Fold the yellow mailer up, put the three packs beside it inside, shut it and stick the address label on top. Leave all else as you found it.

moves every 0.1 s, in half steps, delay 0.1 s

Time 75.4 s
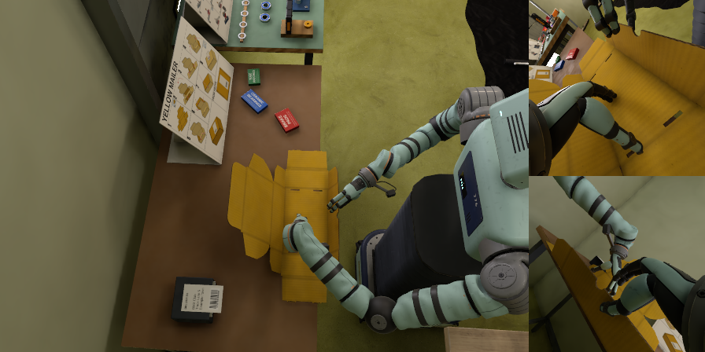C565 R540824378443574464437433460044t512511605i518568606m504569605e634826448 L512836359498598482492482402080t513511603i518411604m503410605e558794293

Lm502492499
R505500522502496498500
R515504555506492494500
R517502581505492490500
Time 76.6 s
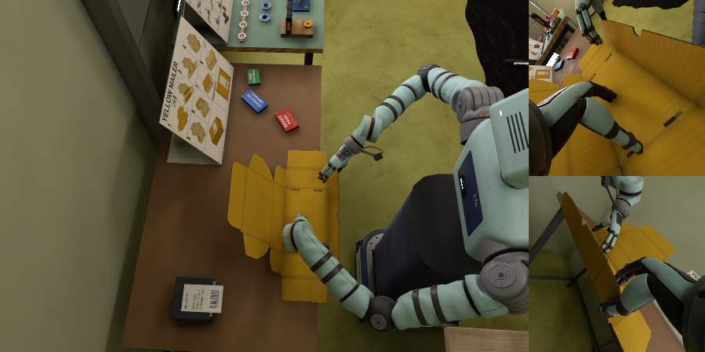C565 R535833409472594479425465444045t513511605i518568606m504569605e618799481 L512836360497598482492482402080t513511603i518411604m504410605e558794293

R459484486509472489500
R465484480509470489500
R470484474510468491500
R476486469510468491500
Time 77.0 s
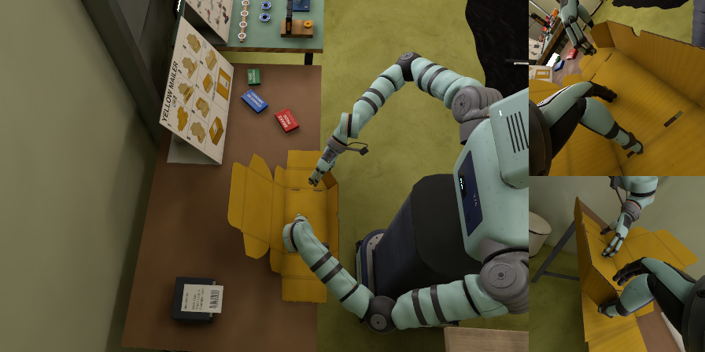C565 R528830405483597481437475426047t513509605i518568606m504569605e600787482 L512836360497598482492482402080t513511603i518411604m504410605e558794293

R482490465510468491500t499502499 Lm501492500
R490492461508468494500
R496494460508468496500
R502498458506466498500t499503500
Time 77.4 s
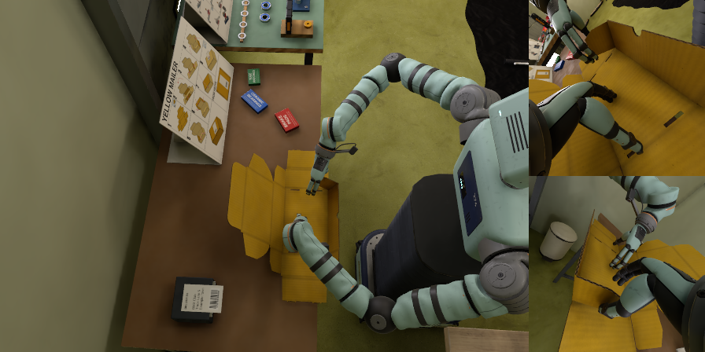C565 R525829397493599485456483412047t512509604i518568606m504569605e587783477 L512836360497598482492482402080t513511603i518411604m503411605e558794293

R507500453504466498500
R513502451504470498500t500503500 Lm502491499
R521506449502474500500
R529510454500480500500
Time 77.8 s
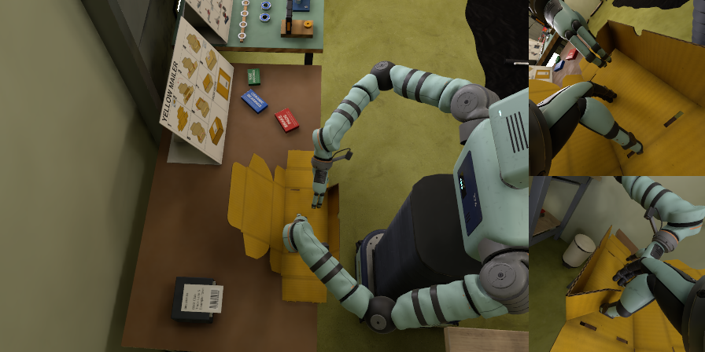C565 R528830386497599487478486403046t512510604i518568606m504569605e580785469 L512836360498598482492482402080t513511603i518411604m504410605e558794293

R532510466500486500500t501502500
R527508480500492500500
R514502493500496500500
R492494508500502500500t502502501
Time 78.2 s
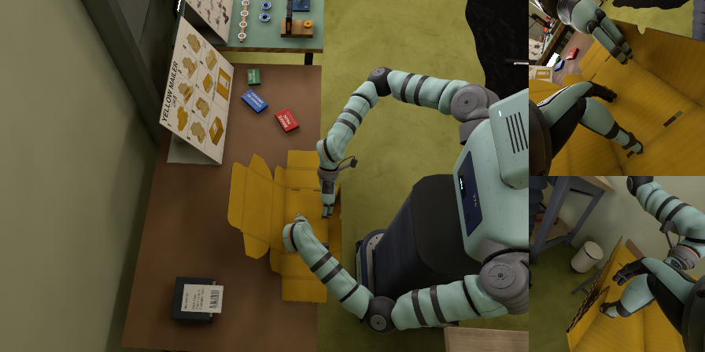C565 R534832381498599487485486402045t512511604i518568606m504569605e579787468 L512836359497598482492482402080t513511603i518411604m503410605e558794293

R470486530500512500500t502501501
R463484544498520500500
R469486554498526500500
R479490553498528500500t500499500 Lm501492499
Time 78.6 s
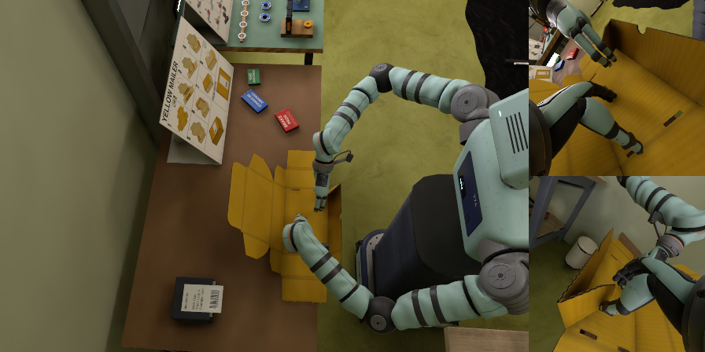C565 R527829389496599486472486405044t513512605i518568606m504569605e582784472 L512836359498598482492482402080t513511603i518411604m504410605e558794293

R489494549496528502500t500498500
R496496536496522502500
hold
R500498502500502500500
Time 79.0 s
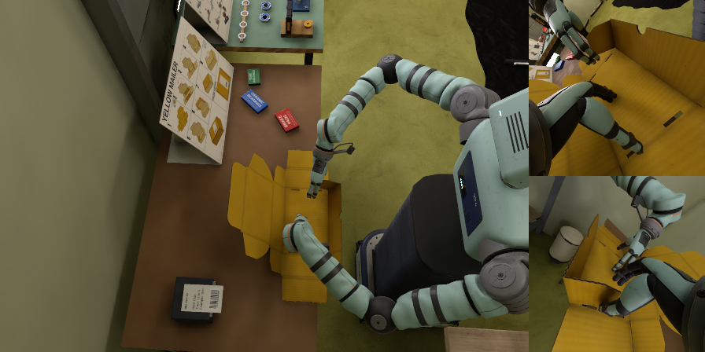C565 R525829397493599485458483411045t513511605i518568606m504569605e587783477 L512836360498598482492482402080t513511603i518411604m503410605e558794293

hold
hold
R505460516500504500500t500505500i500495500m500495500
R510428537498506500500
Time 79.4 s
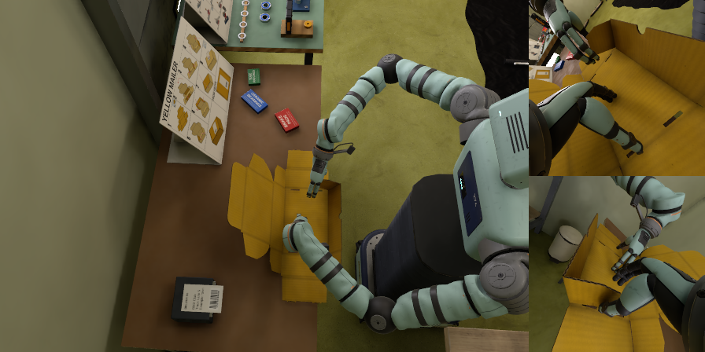C565 R526825398493599485457483411044t513511605i518567606m504567605e588780478 L512836360498598482492482402080t513511603i518411604m503410605e558794293

R510450568492512504500i500495500m499495500 Lm502492500
R503488590488520507500i500499500m499498500
R493512581490528507500t500508498i500494499m500497499
R481520559492532506500t500503500i500498500m500498500
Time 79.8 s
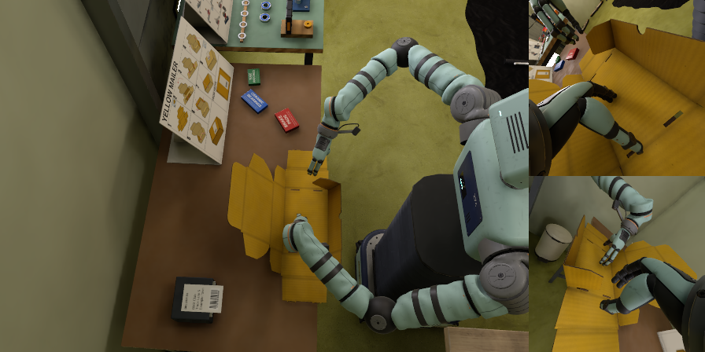C565 R526820414486597480445476420033t513517605i518562605m503563605e600775487 L512836360497598482492482402080t513511603i518411604m503411605e558794293

R474524542492534506500t500508498i500494499m500497499 Lm502491499
R470528534494536506500t501515496i500490498m500494499
R468528530494536506500t500498500i500501500m500500501
R468526528496536504500
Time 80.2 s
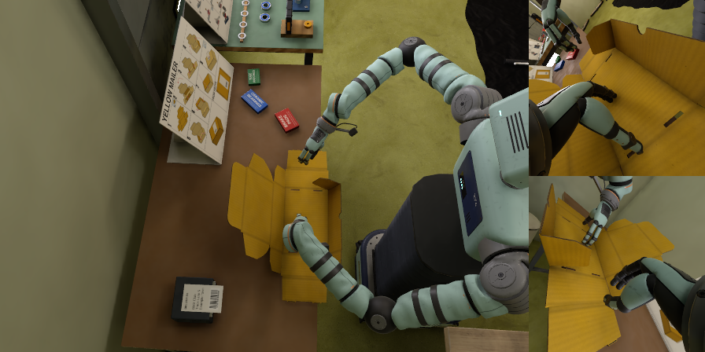C565 R519826423476595480427469439017t514527602i518554604m503558605e604779488 L512836360498598482492482402080t513511603i518411604m503410605e558794293

R467522522502530498500t499491502
R467518514505524490500m500501500
R464514508511518479500
R464510504516512471500 Lm502491499
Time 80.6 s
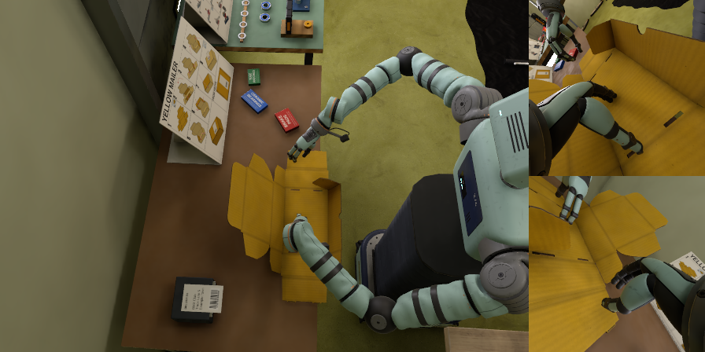C565 R512831427481597488415478453030t513518604i518560605m503561606e600784483 L512836360497598482492482402080t513511603i518411604m503410605e558794293

R466508500516510467500
R466508500516510467500
R466508498516510469500
R468506498516510469500
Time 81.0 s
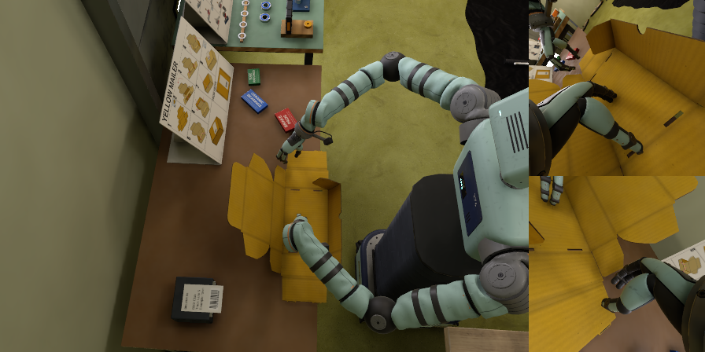C565 R505834427506600500409505458030t513518604i518560605m503561606e585781476 L512836360497598482492482402080t513511603i518411604m504410605e558794293

R472504496516510469500
R475504489516510471500
R478502465513506479500
R485496443507502490500
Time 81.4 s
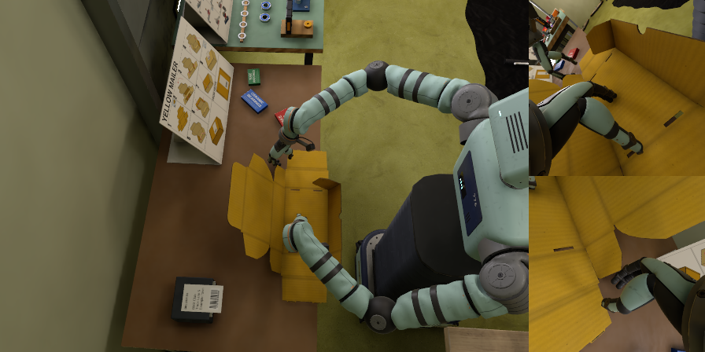C565 R499835424527596510410529466030t513518604i518560605m503561606e572778464 L512836360497598482492482402080t513511603i518411604m504410605e558794293

R507486451502494500500
R527478474496484508500
R531478490493476512500 Lm501491499
R528482496491472517500
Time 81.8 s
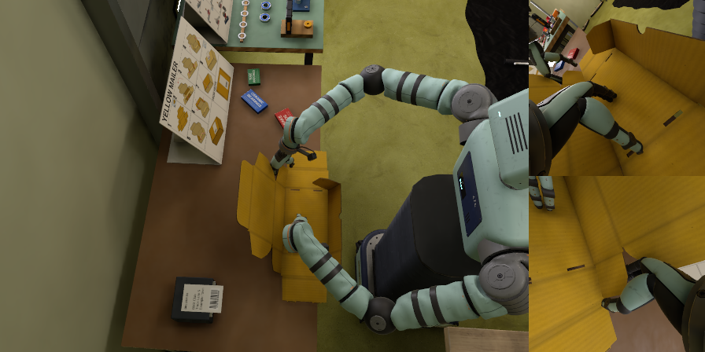C565 R503832417522597511413525457030t513518604i517561605m503561606e573778466 L512836359498598482492482402080t513511603i518411604m504410605e558794293

R522484495489472519500
R518484493487472519500
R517488491485472519500
R515494489481474519500
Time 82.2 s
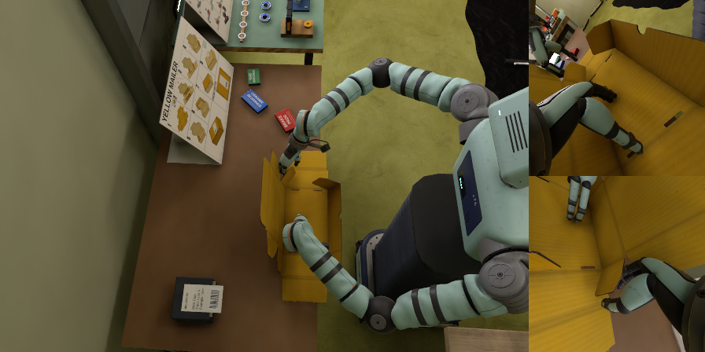C565 R507829415506600505422507437030t513518604i517561605m503561606e580781472 L512836360498598482492482402080t513511603i518411604m503410605e558794293

R513494489479478519500i501500500
R511494489479480519500
R509496489479478519500
R509498483479478521500
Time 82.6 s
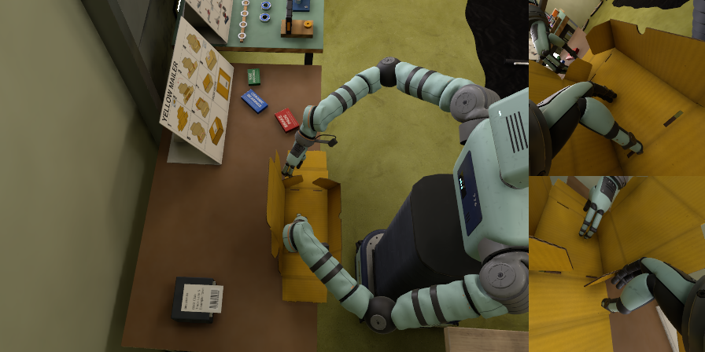C565 R509828412491599488435486426030t513518604i518560605m503561606e587786475 L512836360497598482492482402080t513511603i518411604m503410605e558794293

R506500472479480519500i501500501
R502502458479480515500
R491508448485488511500
R479512443492496506500i499500500
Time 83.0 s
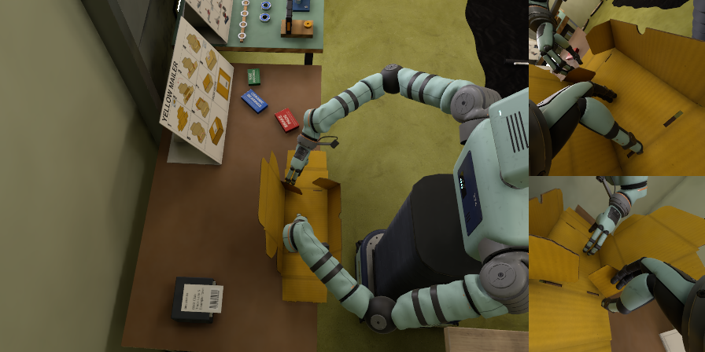C565 R508829403482594472448467422029t513518604i519560606m503560605e589793471 L512836360497598482492482402080t513511603i518411604m503410605e558794293

R473516452498502502500i499500499 Lm502490498
R474516467500504500500
R485508485500504500500m500502500
R498500498 Lm502491499
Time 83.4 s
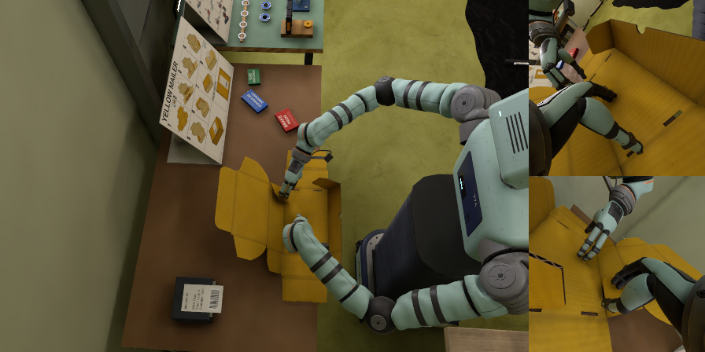C565 R503832396481594472446466423029t513518604i518560605m503560605e584796465 L511836359498598482492482402080t513511603i518411604m503410604e558794293

R515490515500498500500
R528480532500494500500
R529480542
R521486549502500498500 Lm502492500
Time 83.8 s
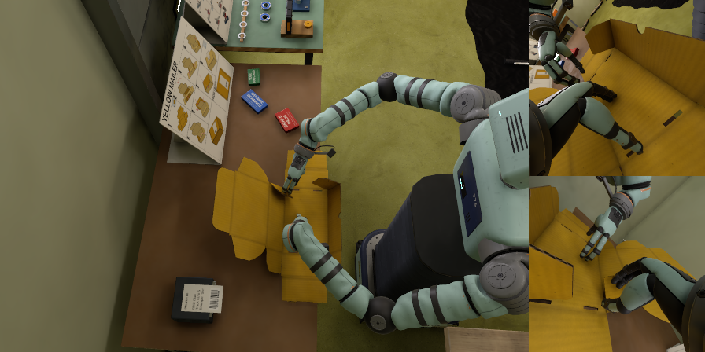C565 R508829401481594472448466422030t513518604i518560605m503561605e589794470 L512836359498598482492482402080t513511603i518411604m503410604e558794293

R513490551508508496500m500499500
R507494548510512493500
R504498530506508494500
hold
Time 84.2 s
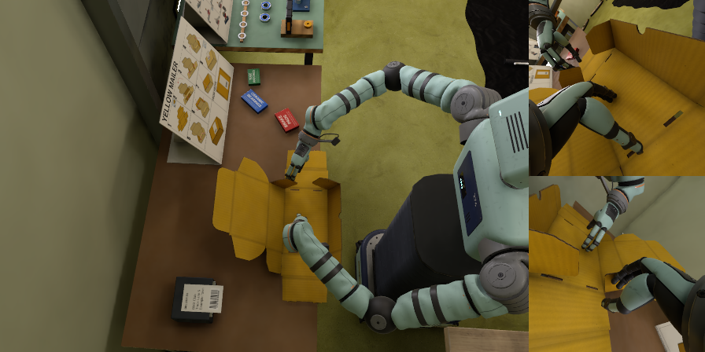C565 R510828411483596477442472423030t513518604i518560605m503561605e592790476 L512836360497598482492482402080t513511603i518411604m503410605e558794293

R500498500
R500498500502500500500
R500498500
hold
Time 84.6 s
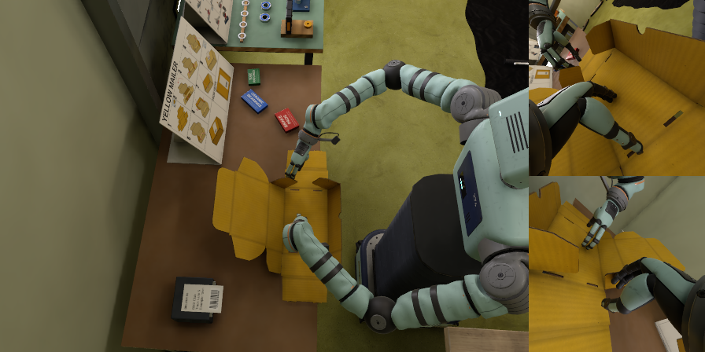C565 R510828411483596478442473423030t513518604i518560605m503561605e592790476 L512836360498598482492482402080t513511603i518411604m503410605e558794293

R506498504498502500500t500497500i500503500m500503500 L504506500
R534494526498508502500t500491500i500509500m500509500 L504470498492498498500
R561488548496516502500t500497500i500503500m500503500 L506432500494494498500e484474495
R567484554492520502500t500494500i500506500m500505500 L514422501498486500500m500503500
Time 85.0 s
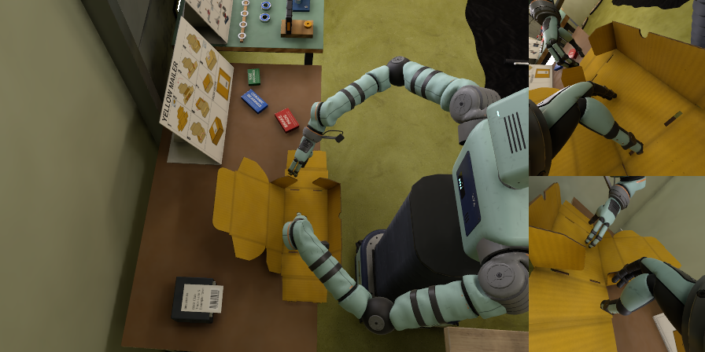C565 R516827417481596478437471428041t513513604i518566605m503566605e600788482 L512829359499598480494480402080t513511603i518411604m505402605e556792292

R559486551490520503500t500491500i500509500m500509500 L524440501498480500500m499507501
R540490536484522501500t500485500i500514500m500514500 L530466500500472500500m498507500
R519494521476524499500t500484500i500516500m500517500 L532488500502466500500m499504500
R509496516474524500500t500485499i500514499m500515500 L532498500502462500500
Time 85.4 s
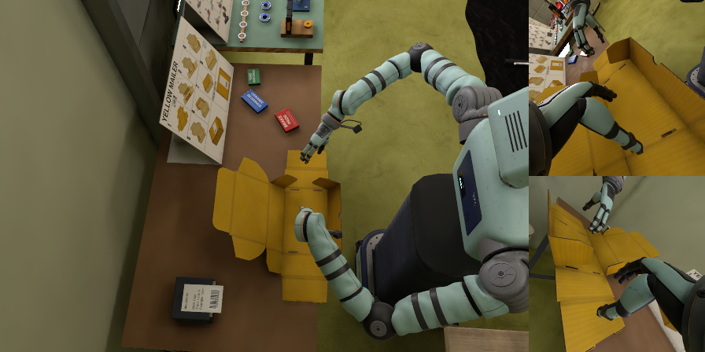C565 R525825425476592470426462444069t512499605i518580606m503580606e615785488 L518821360502598480515480403080t513511603i518411604m504410605e557790287

R509496516474524500500e540522498 L534498502502462500500
R513496515474524500500t500495499i500504499 L536496504502464500500
R513494517474524502500 L538496502502464500500
R513494517474524502500 L536496502502464500500
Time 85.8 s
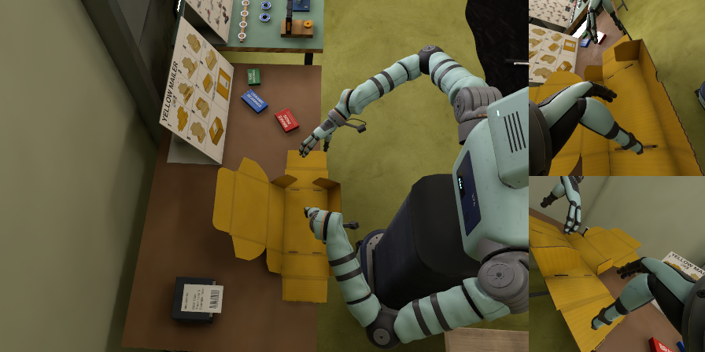C565 R527824429469585457418453467081t512489603i518589604m503589605e624789488 L525821361507598483542481411080t513511603i518411604m504410605e559792282

R511494515474524500500 L534496502504464500500e510512497
R511494515474524500500 L530498502502462500500e508512502
R511496517474524502500 L526498504502462498500
R511496517474524502500 L523498509502464498500
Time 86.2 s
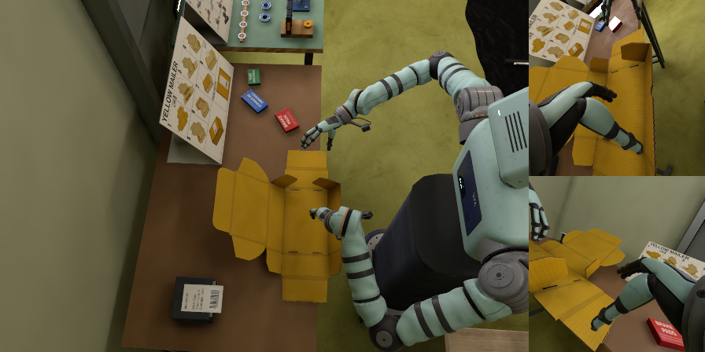C565 R529823433460575447414449493081t512489603i518589604m503589605e634795485 L532821362512598487566483427080t513511603i518411604m504410605e560794282

R513494517474524502500 L521500511500464500500
R513494515474524500500 L519500511500464500500
R513494515474524500500 L519500511500462500500
R513496515474526502500 L517500511500462500500
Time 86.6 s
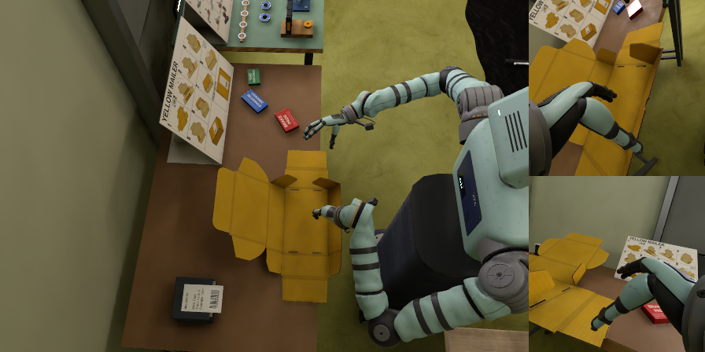C565 R531822437450563441415451519081t512489603i518589604m503589605e644806476 L536821365515598491584482449080t513511603i518411604m504410605e559794286

R511496515476524501500 L515500511500464500500
R511498513476524499500 L515502509500464500500e498504528
R511500513474524500500 L513506509500464500500
R511504513474524502500 L502526508500472500500
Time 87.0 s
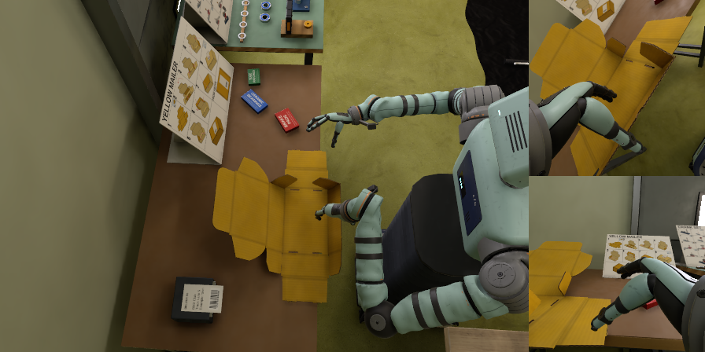C565 R533822441439551440421457544081t512489603i518589604m503589605e651816461 L539823368517598495595482474080t513511603i518411604m504410605e558794292

R511514513478520501500 L490544507500480500500
R511546513488512501500 L484556505
R507574514 L480558501
R498584508 L486548501
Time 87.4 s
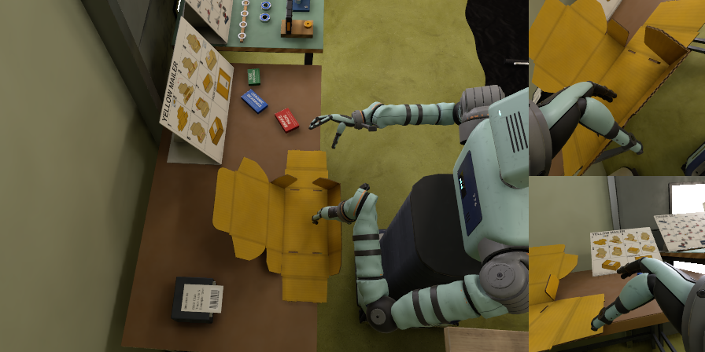C565 R534832444432544441426462556081t512489603i518589604m503589605e654817460 L536835369518598496597482483080t513511603i518411604m504410605e562799294

R488576501 L492530500502500502500
R475544485 L498518496
R467512476
R477500481 L500514496t500497501
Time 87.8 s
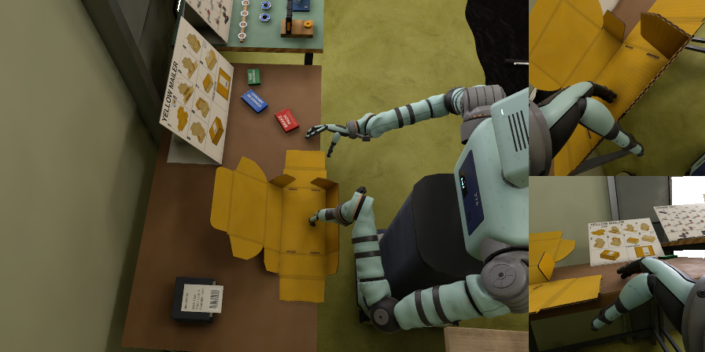C565 R530842442432544441427461556081t512489603i518589604m503589605e646816464 L535837370515599497597485483080t513513602i518411604m503412604e562800293

R492498492 Lm500497502
Lt500496501
R498498500 Lm500496502
Lt500496501
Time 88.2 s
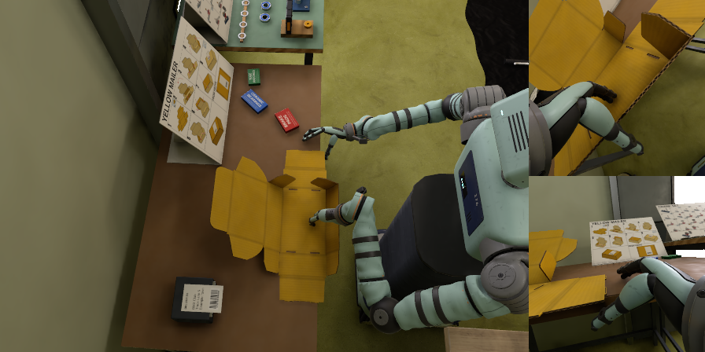C565 R529843441432544441426462556081t512489603i518589604m503589605e645817462 L534837370514599497598486483080t513510603i518411604m503413605e562800293

Lm500495501
hold
Lt499499500m501494501
Lm501493501
Lt499500500
Lm500492500
Lt500501499
Lt500500499m500491499
hold
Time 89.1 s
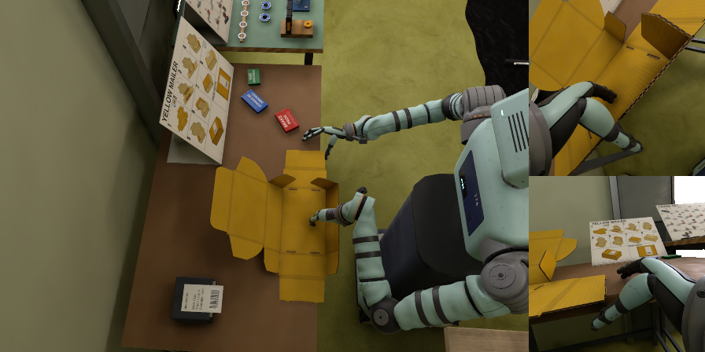C565 R529842441432544441426462556081t512489603i518589604m503589605e645817462 L534837370513599497598486483080t512509603i518411604m503413606e563800293

R498498498 Lt500501500m501490499
hold
Lt500501501
Lm500489499
hold
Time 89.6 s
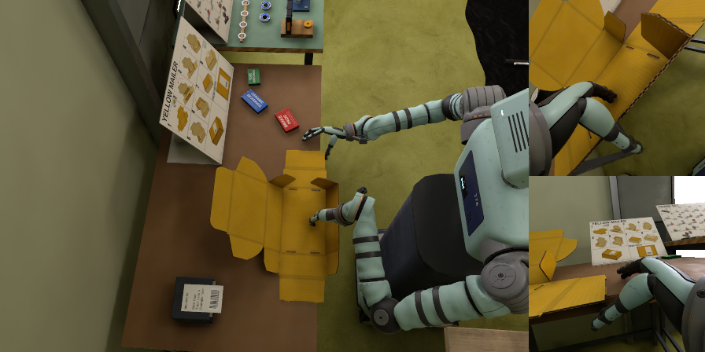C565 R529842441432544441426462556081t512489603i518589604m503589605e646817462 L535837370513599497598486483080t512511603i518411604m504412605e563800293

hold
R488482499498498498500 Lm500489499
R476466497498494494500
R472464494493486490500 Lt501498501
